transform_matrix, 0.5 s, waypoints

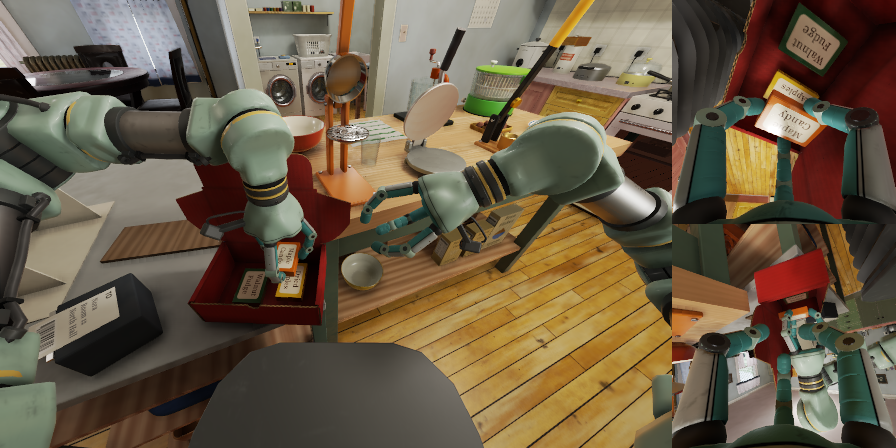R 383 -71 1021, 11 77 -62, -66 52 54, 39, tips 0 -28 147, 24 14 147, -24 14 147. L 378 98 947, -1 0 -100, 53 85 0, 51, tips 0 34 146, 28 -16 146, -29 -17 146. Base. Head 0 42. Camera 109 -1 1285, 74 0 -67, 0 -100 0
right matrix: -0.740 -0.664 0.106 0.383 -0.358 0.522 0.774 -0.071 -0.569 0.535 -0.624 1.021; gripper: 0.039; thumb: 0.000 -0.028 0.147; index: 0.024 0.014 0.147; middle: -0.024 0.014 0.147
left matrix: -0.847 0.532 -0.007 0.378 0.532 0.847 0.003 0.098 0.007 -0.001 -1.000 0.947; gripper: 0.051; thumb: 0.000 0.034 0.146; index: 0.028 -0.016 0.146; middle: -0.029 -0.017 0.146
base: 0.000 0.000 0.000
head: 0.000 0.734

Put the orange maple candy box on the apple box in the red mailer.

right matrix: -0.740 -0.664 0.106 0.384 -0.358 0.523 0.774 -0.071 -0.569 0.535 -0.625 1.021; gripper: 0.040
left matrix: -0.842 0.539 -0.007 0.384 0.539 0.842 0.004 0.098 0.008 -0.001 -1.000 0.887; gripper: 0.036; thumb: 0.000 0.024 0.143; index: 0.018 -0.010 0.142; middle: -0.018 -0.009 0.142
